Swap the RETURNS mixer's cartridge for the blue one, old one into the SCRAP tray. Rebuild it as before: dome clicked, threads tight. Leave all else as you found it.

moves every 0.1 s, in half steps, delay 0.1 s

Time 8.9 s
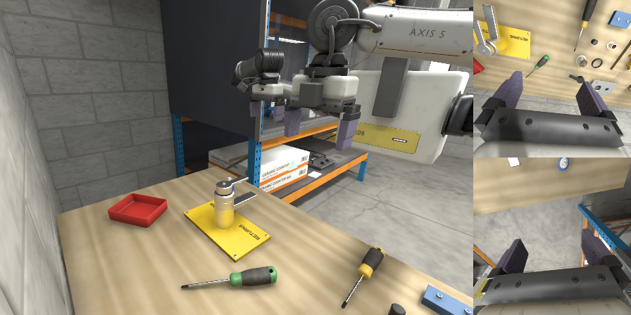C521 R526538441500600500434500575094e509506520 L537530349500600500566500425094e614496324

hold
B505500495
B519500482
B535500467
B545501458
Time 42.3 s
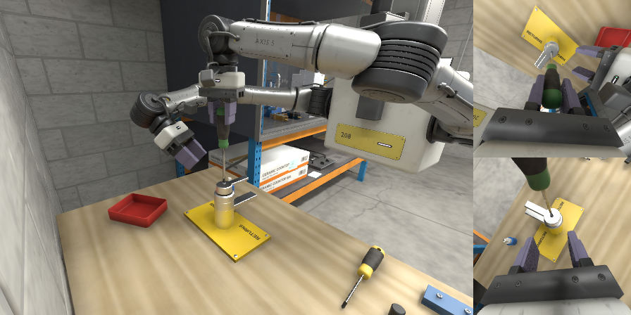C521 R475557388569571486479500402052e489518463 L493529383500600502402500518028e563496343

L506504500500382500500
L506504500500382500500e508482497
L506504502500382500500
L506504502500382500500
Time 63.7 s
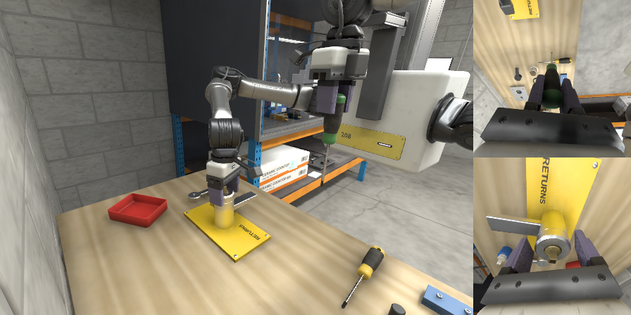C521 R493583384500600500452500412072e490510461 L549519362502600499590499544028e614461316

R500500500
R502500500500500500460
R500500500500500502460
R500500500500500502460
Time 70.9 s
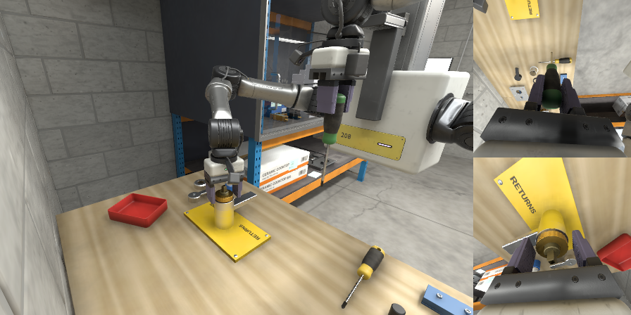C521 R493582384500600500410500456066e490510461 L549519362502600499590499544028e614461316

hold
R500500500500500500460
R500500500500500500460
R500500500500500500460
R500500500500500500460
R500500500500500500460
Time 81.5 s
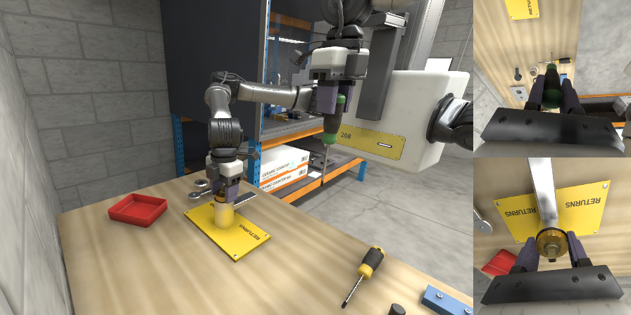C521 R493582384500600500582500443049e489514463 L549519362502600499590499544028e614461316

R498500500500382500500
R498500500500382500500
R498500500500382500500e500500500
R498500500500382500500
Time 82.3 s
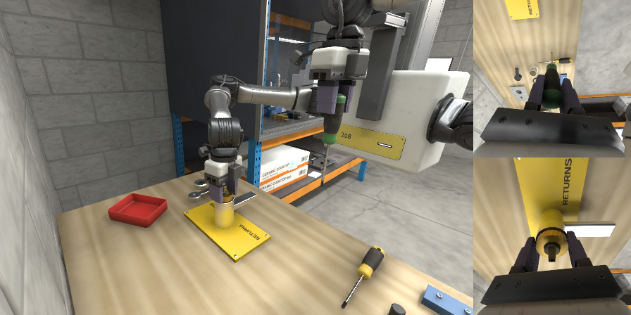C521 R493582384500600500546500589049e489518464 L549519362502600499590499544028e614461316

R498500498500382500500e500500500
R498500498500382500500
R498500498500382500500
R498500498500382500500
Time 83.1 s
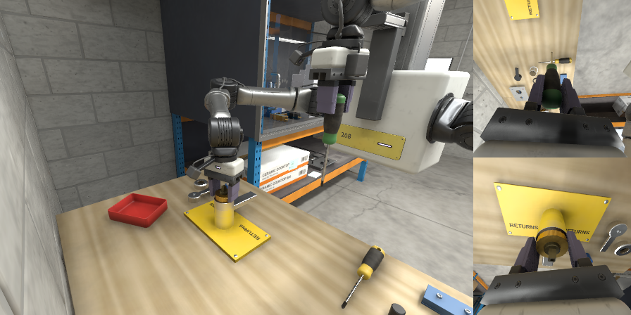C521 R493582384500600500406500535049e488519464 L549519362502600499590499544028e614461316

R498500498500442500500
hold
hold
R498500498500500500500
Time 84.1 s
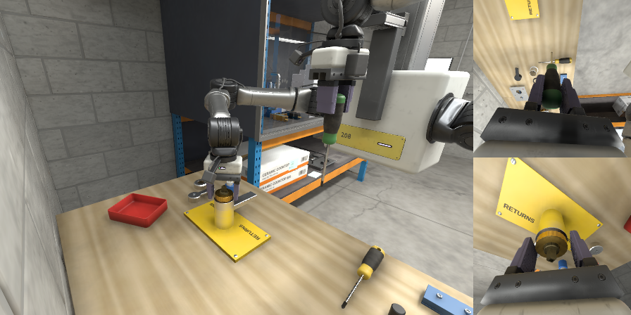C521 R493582384500600500400500509058e488520464 L549519362502600499590499544028e614461316

R502500502500540500500
R500500502500576500500
R500500500500602500500e500492498
R500500500500612500500
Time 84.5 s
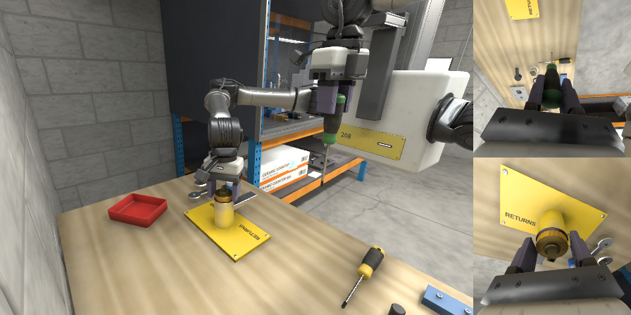C521 R493582384500600500411500545058e488520464 L549519362502600499590499544028e614460316

R500498500500616500500
R500502500500618500500e502492500
R500500500500618500500
R500498500500618500500
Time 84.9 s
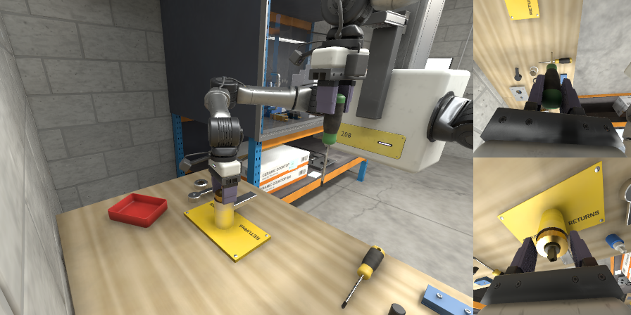C521 R493582384500600500474500597058e489518464 L549519362502600499590499544028e615461316

R498498500500618500500
R498500500500618500500
R500500500500618500500e500492498
R502500500500618500500
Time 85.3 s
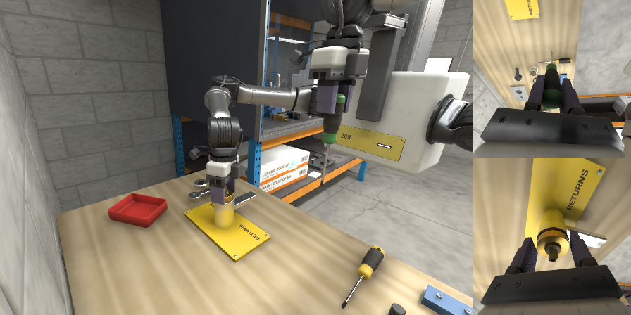C521 R493582384500600500547500589058e489518464 L549519362502600499590499544028e615461316

R500500500500618500500
R500502500500618500500
R500500500500618502500e502486496
R500498500500618502500
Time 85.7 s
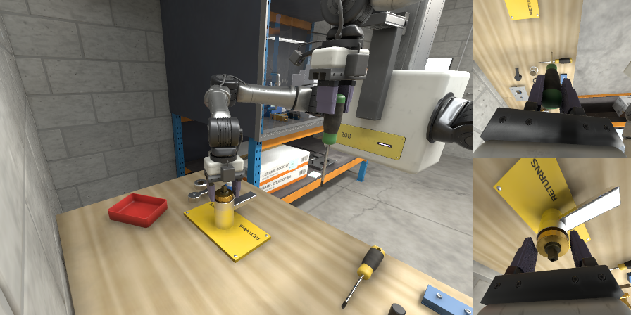C521 R493582384500600500599500512058e489516463 L549519362502600499590499544028e614461316

R500498500500618500500
R500500500498618500500
R500500500500618500500
R500500500500616500500e502488496
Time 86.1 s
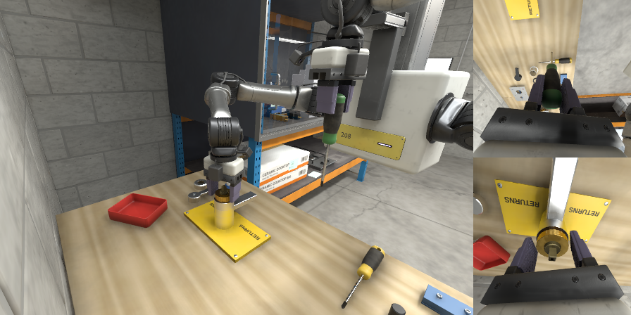C521 R493582384500600500574500433058e489515463 L549519362502600499590499544028e614461316

R500500498500610500500
R500500500500596500500
R500500500500560500500
hold
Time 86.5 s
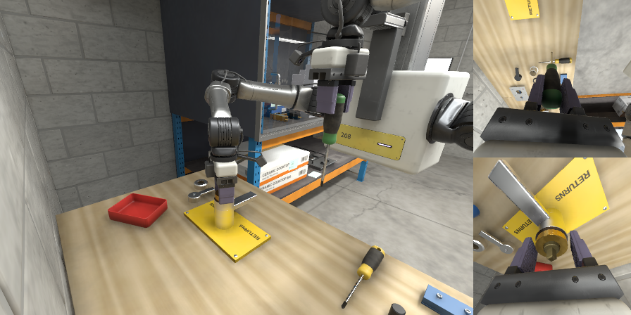C521 R493582384500600500510500401058e489513463 L549519362502600499590499544028e614461316

hold
hold
R500500500500500500460
R500500500500500500460
R500500500500500500460
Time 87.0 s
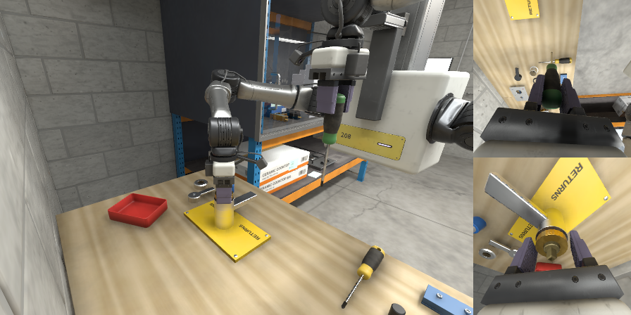C521 R493582384500600500506500400058e489513463 L549519362502600499590499544028e614461316

hold
R500500500500500500460
R500500500500500500490
R500500500500500500490
R500500500500500500490
hold
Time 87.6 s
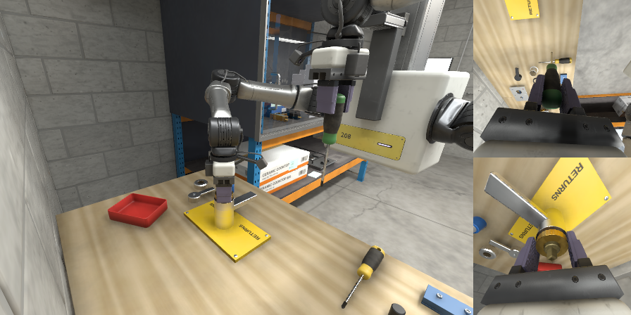C521 R493582384500600500506500400049e489513463 L549519362502600499590499544028e614461316

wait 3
R500500500500460500500
R500500500500420500500
R500500500500396500500e500502502
R500500500500388500500
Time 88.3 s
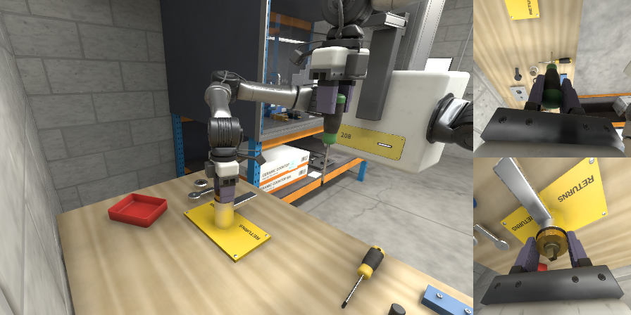C521 R493582384500600500551500414049e489514463 L549519362502600499590499544028e614461316

R500500500500382500500
R500500500500382500500
R500500500500382500500
R498500500500380500500e500502500
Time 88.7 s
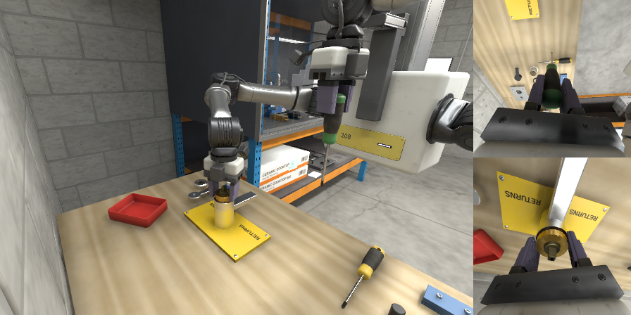C521 R493582384500600500598500481049e489516463 L549519362502600499590499544028e615461316

R498500500500382500500
R498500500500382500500
R498500500500382500500
R498500500500382500500
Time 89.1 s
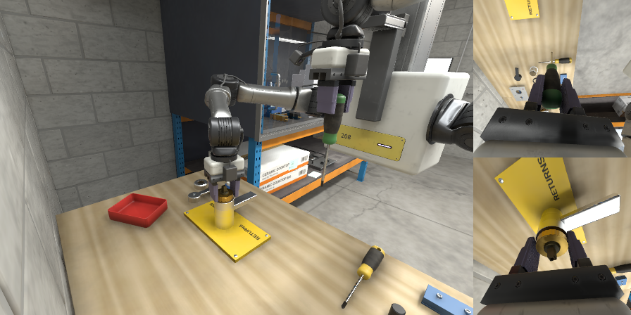C521 R493582384500600500578500562049e489517464 L549519362502600499590499544028e615461316

R498500500500382500500e500500500
R498500500500382500500
R498500500500382500500
R498500500500382500500
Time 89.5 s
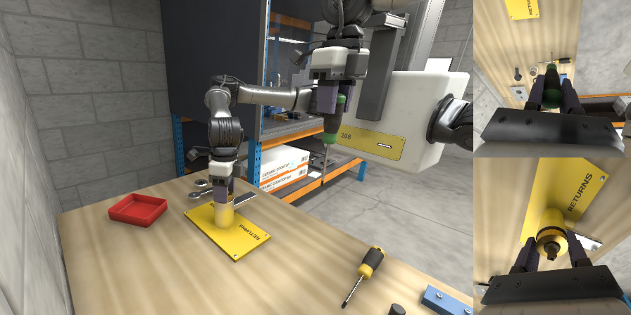C521 R493581384500600500505500600049e489518464 L549519362502600499590499544028e615461316

R498500500500382500500
R498500500500380500500e500500500
R498500498500380500500
R498500498500384500500
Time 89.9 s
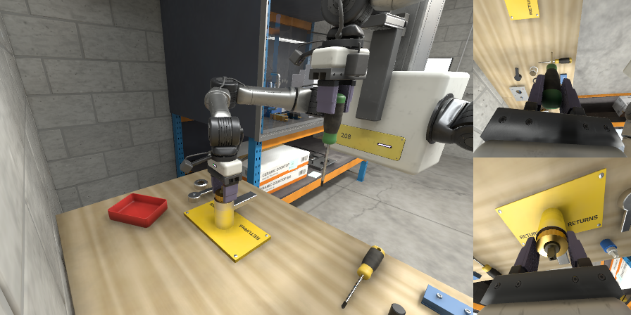C521 R493581384500600500435500576049e488519464 L549519362502600499590499544028e615461316

R498500498500390502500
R498500498500404502500
R498500498500442500500
R498500498500478500500
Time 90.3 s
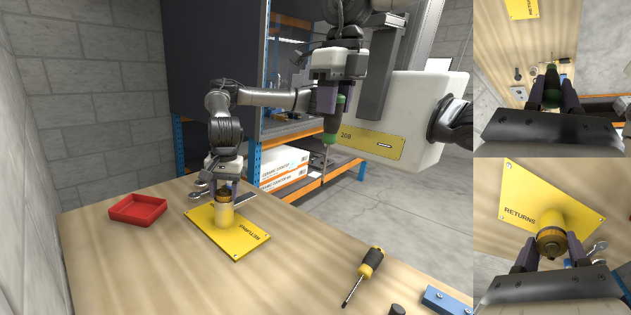C521 R493581384500600500401500512049e488520465 L549519362502600499590499544028e614461316

hold
hold
R500500498500500500510
R498500498500500500509
hold
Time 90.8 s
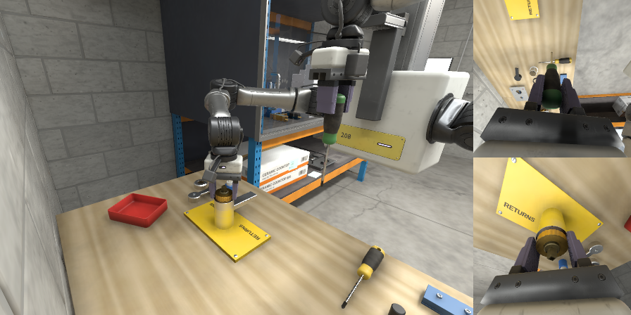C521 R493581384500600500400500509050e488520465 L549519362502600499590499544028e614461316

hold
R502500500500508500500
R502500500500540500500e500494500
R500500500500576500500
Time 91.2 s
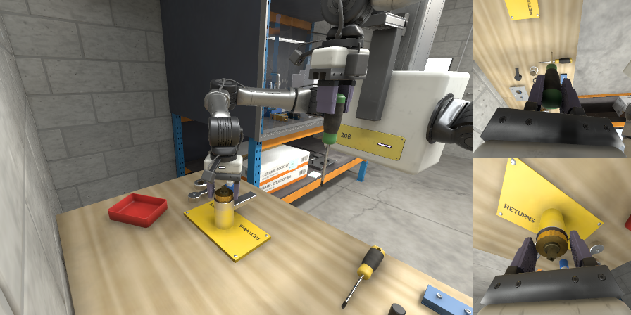C521 R493581384500600500402500521058e488520464 L549519362502600499590499544028e614460316

R498500500500602500500
R498502500500612500500e502490498
R500500500500616500500
R500498500500618500500
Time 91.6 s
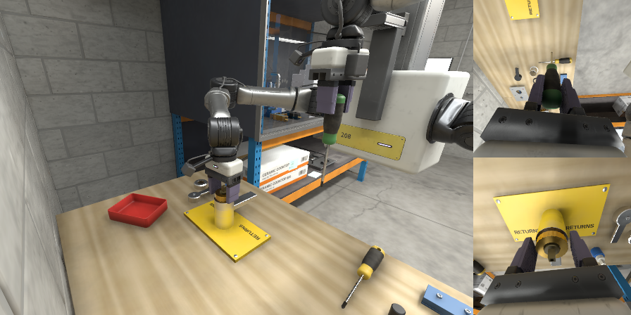C521 R493582384500600500445500583058e489518464 L549519362502600499590499544028e615461316

R500498500500620500500
R500500500500620500500
R500500500500618500500
R500500500500618500500e500492496
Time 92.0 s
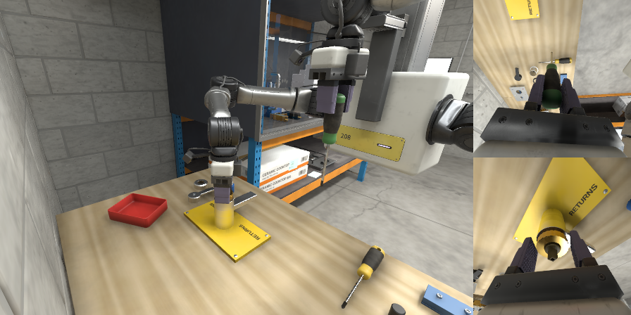C521 R493581384500600500527500596058e489518464 L549519362502600499590499544028e615461316

R500500500500618500500
R500500500500618500500
R500502500500618500500
R500500500500618500500e502486498
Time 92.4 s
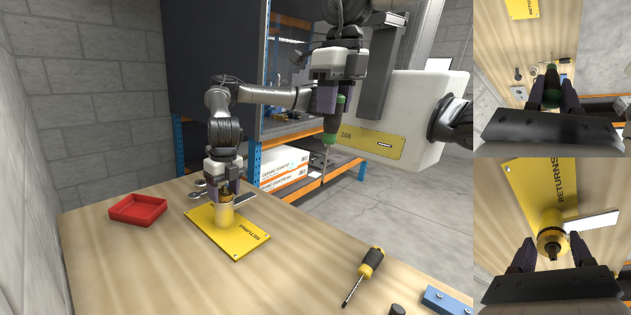C521 R493582384500600500591500542058e489517464 L549519362502600499590499544028e614461316

R500498500500618500500
R500498500500620502500
R500500500500618500500
R500500500500618500500
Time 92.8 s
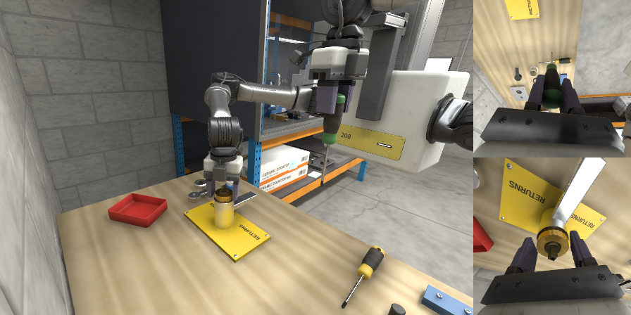C521 R493581384500600500591500459058e489515463 L549519362502600499590499544028e614461316

R500500500500618500500
R500500500500616500500e502486496
R500500500500610500500
R500500500500596500500
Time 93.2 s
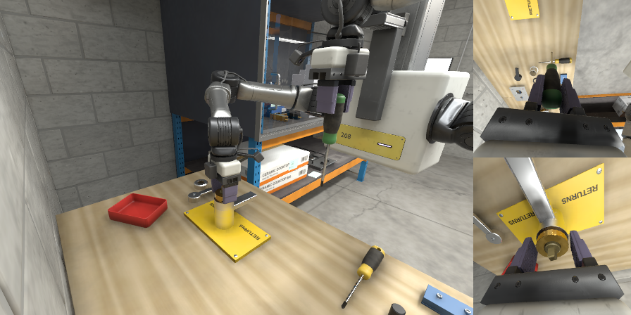C521 R493581384500600500532500405058e489513463 L549519362502600499590499544028e614461316

R500500500500560500500
hold
R500500500500504500500
hold
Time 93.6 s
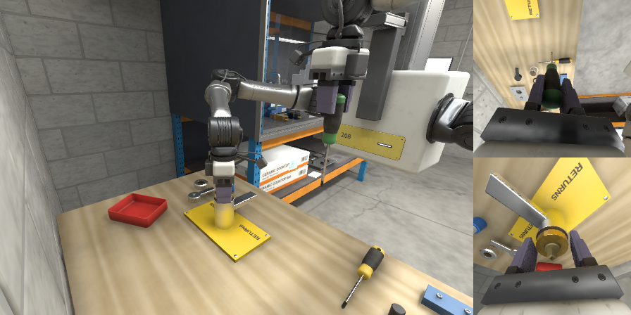C521 R493581384500600500505500400058e489512463 L549519362502600499590499544028e614461316

hold
R500500500500500500460
R500500500500500500460
R500500500500500500460
hold
R500500500500500500460
R500500500500500500490
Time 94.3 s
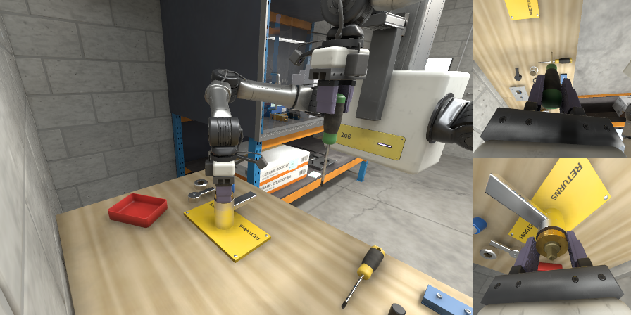C521 R493581384500600500505500400049e489512463 L549519362502600499590499544028e614461316

R500500500500500500490
R500500500500500500490
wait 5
R500500500500460500500
R500500500500420500500
R500500500500394500500
R500498500500388500500e500502500
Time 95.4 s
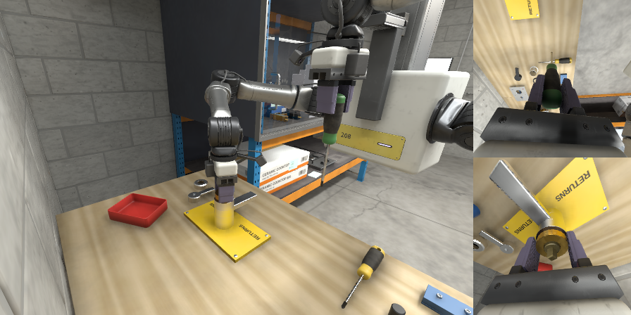C521 R493581384500600500541500409049e489514463 L549519362502600499590499544028e614461316

R500498500500382500500
R500498500500382500500
R498498500500382500500
R498498500500380500500
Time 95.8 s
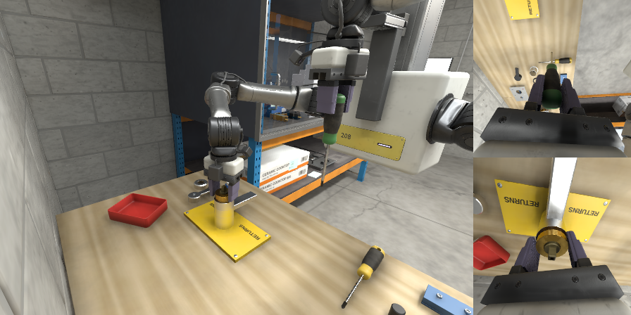C521 R493581384500600500595500470049e489516463 L549519362502600499590499544028e615461316

R498498500500380500500e500500500
R498498500500382500500
R498498500500382500500
R498498500500382500500
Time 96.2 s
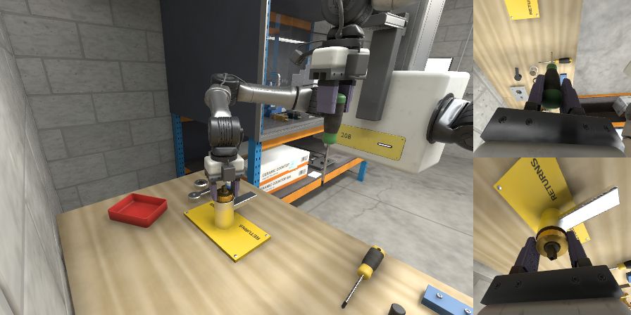C521 R493581384500600500585500553049e489517463 L549519362502600499590499544028e614461316

R498496500500382500500
R498496500500382500500e500498502
R498496500500380500500
R498496500500380500500
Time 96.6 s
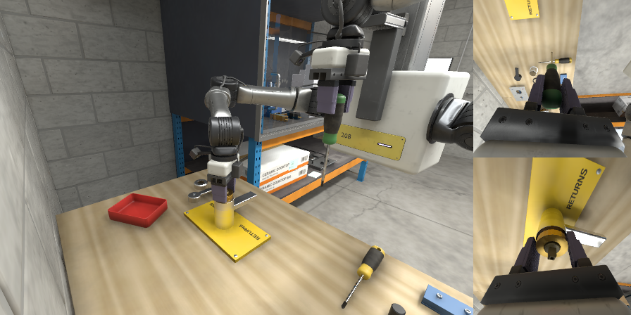C521 R493581384500600500516500599049e489518464 L549519362502600499590499544028e614461316

R498496500500382500500
R498496498500382500500
R498496498500382500500e500500500
R498496498500382500500
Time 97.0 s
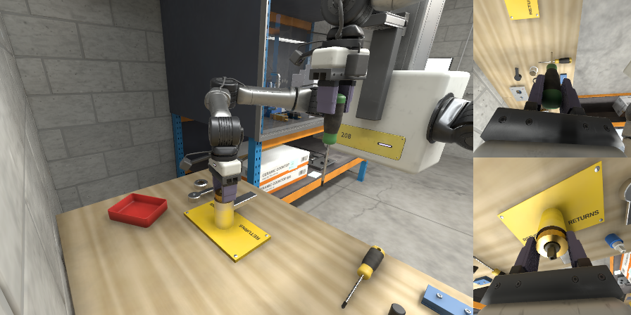C521 R493581384500600500436500577049e488519464 L549519362502600499590499544028e614461316

R498496498500388500500
R498496500500404500500
R500498500500442500500
R500500500500478500500
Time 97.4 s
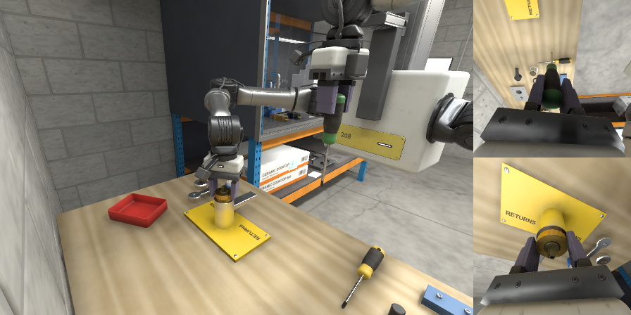C521 R493581384500600500401500514049e488520465 L549519362502600499590499544028e614461316

hold
hold
hold
hold
R500482500
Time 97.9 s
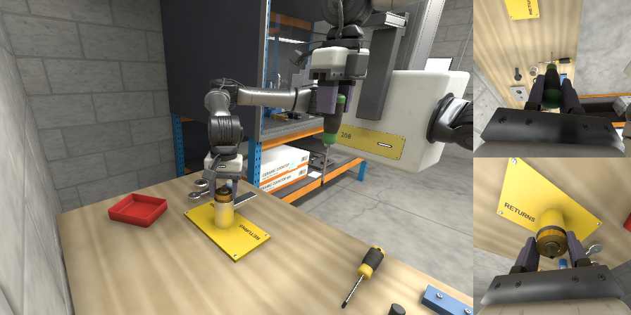C521 R493581384500600500400500510049e488520465 L549519362502600499590499544028e614461316

R500464500
R500456498e502472500
R498458498500504500500e502474498
R493470489500520500500e503482490
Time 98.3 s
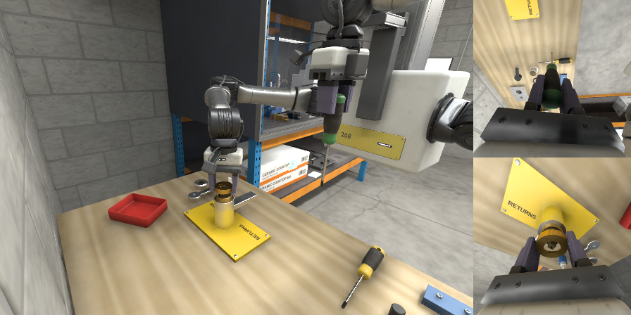C521 R493574384500600500401500510049e489515465 L549518362502600499590499544028e614460316

R486482479500540500500e504492478
R473496460500560500500e505498458
R461508443500574500500e509504443
R453526434500580500500e512514433
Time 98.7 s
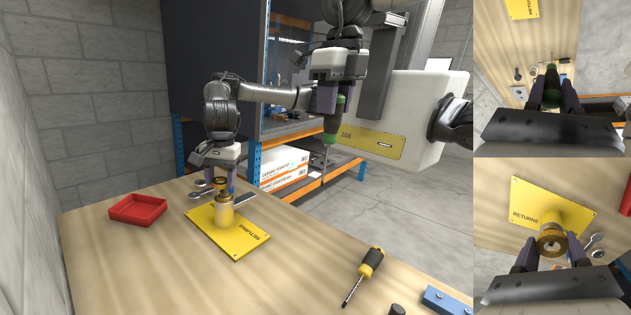C521 R489571378500600500409500542049e490515457 L549519362502600499590499544028e614460316

R452544432500580502500
R455566436500576502500
R461586443498570502500
R469600457498558502500
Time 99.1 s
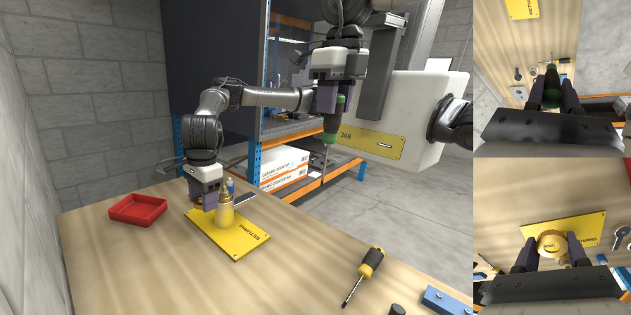C521 R479582364500600501446500584049e493523442 L549519362502600499590499544028e614461316

R478602472500546500500
R489590485500530500500
R495572494500518502500
R498550498
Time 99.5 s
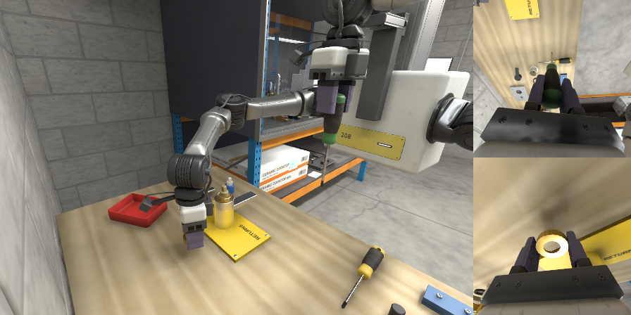C521 R475601359500600500473500596049e496534435 L549519362502600499590499544028e614461316

R500532500
R500516500
hold
R500502500500500500500
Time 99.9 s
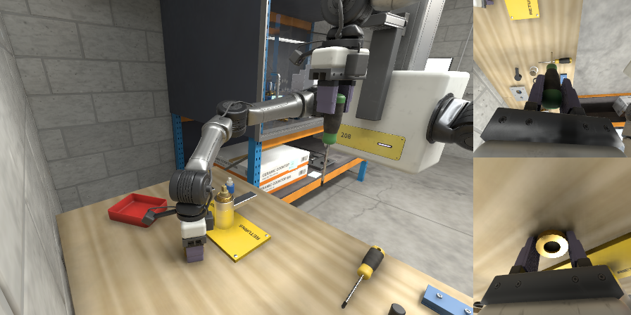C521 R475607359500600500475500597049e497537434 L549519362502600499590499544028e614461316

hold
R500502500500500500517
hold
hold
hold
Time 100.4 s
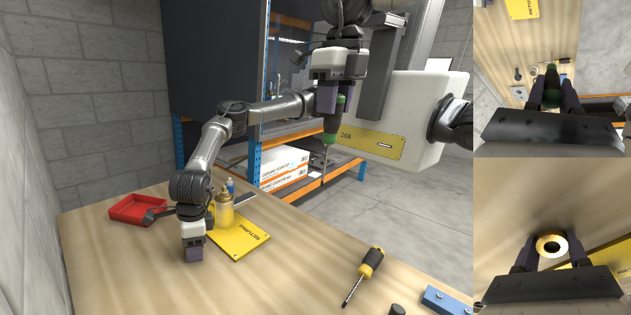C521 R475607359500600500475500597058e497537434 L549519362502600499590499544028e614461316

R500500500
hold
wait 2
R500484500500500500464
R500464500
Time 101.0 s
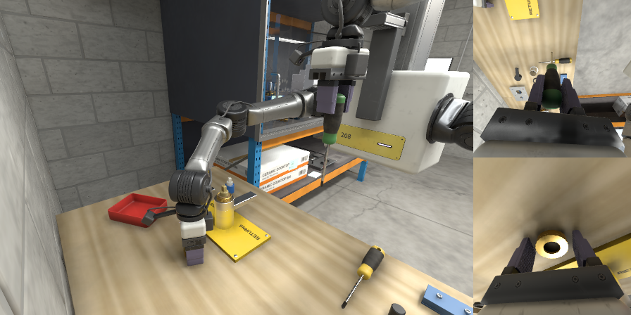C521 R475607359500600500475500597066e497536434 L549519362502600499590499544028e614461316

R500444502500498500500
R503432506500494500500
R511414515500490500500
R520400528500484498500e484430543
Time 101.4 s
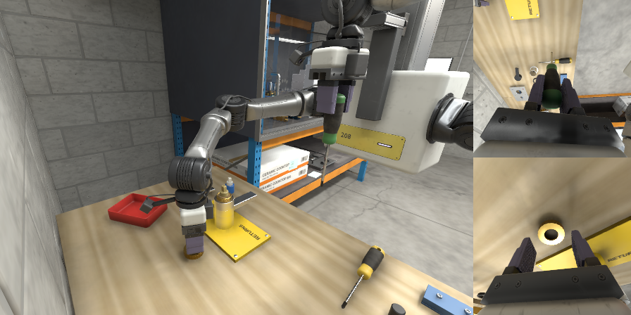C521 R476595360499600500472500596054e495528438 L549519362502600499590499544028e614461316

R530402545500476498500e481430559 Le502496500
R541414562500470500500
R552432575500466500500
R555458581502464498500
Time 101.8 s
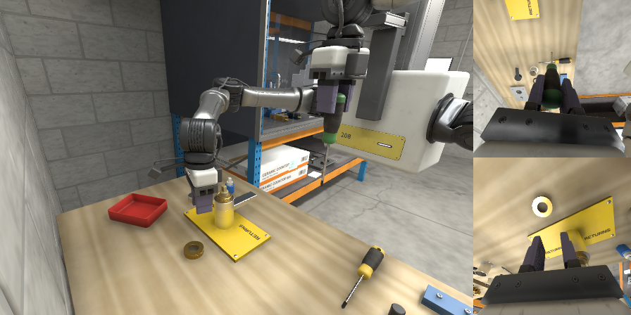C521 R483575370499600499455500589030e491515453 L549518362502600499590499544028e614460316

R550482572502464498500
R539502557500468498500
R523516532500480500500
R509522513
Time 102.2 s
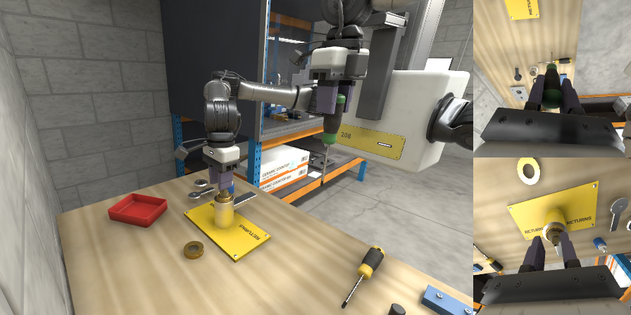C521 R492572384500600499436500577030e489514465 L549519362502600499590499544028e615460316

R502524500
R500524500
R500516500
hold
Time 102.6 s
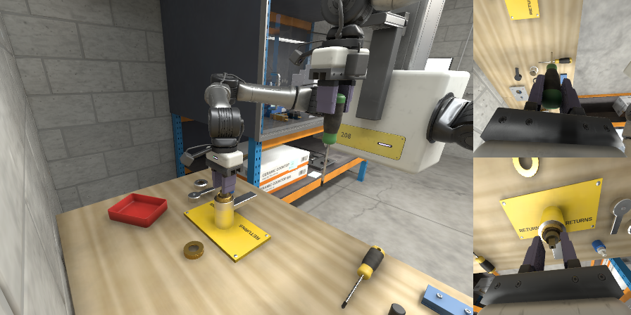C521 R493577384500600500435500576030e489516465 L549519362502600499590499544028e614460316

hold
R500500500500498500470
R500500500
hold
